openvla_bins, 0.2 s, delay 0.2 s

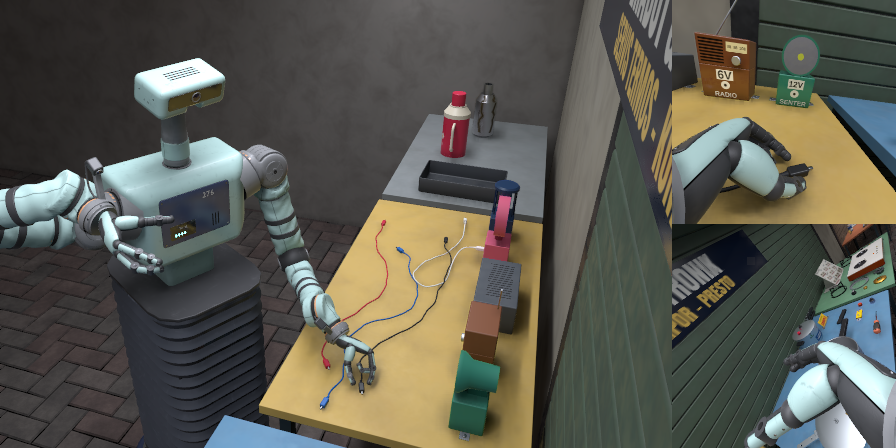R -283 28 974, 99 9 10, 1 71 -70, 81, tips 13 -10 103, 18 89 104, 3 90 105. L 61 370 1417, 3 92 -39, -100 2 -4, 14, tips 13 -20 105, 13 -57 106, 6 -36 62. Base. Camera 1033, 1 -87 -49

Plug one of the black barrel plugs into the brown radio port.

128 128 128 128 128 128 255 128 128 128 128 128 128 128 128 128 128 129 128 128 128 128 7 128 126 128 129 131 128 128 128 128 128 128 128
